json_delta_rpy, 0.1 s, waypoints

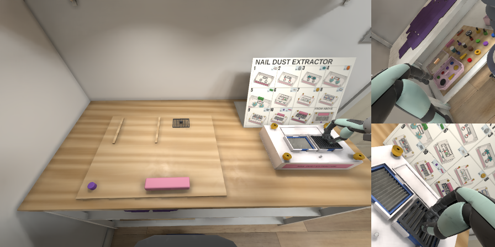R 464 -518 896, -8 3 -100, 100 6 -8, 4, tips 13 29 104, 17 47 105, 4 46 106. L 70 331 469, 0 0 -100, -100 0 0, 81, tips 13 10 103, 18 -89 104, 3 -89 105. Base. Head 0 38. Camera 173 -2 1312, 66 0 -75, 0 -100 0

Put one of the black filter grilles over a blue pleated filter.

{"right": {"position": {"x": -0.4, "y": -1.9, "z": -0.8}, "rotation": {"roll": -0.1, "pitch": -0.1, "yaw": -0.1}, "grip": 0.00, "thumb": {"thumb_x": 0.2, "thumb_y": 6.6, "thumb_z": -1.8}, "index": {"index_x": -0.3, "index_y": -4.2, "index_z": -1.4}, "middle": {"middle_x": -0.4, "middle_y": -4.0, "middle_z": -2.2}}, "left": {"position": {"x": -0.2, "y": 1.0, "z": -0.5}, "rotation": {"roll": -0.3, "pitch": -0.1, "yaw": 0.0}}, "base": {"forward": 0.0, "left": 0.2, "turn_left": 0.0}, "head": {"pan": -0.7, "tilt": -0.1}}
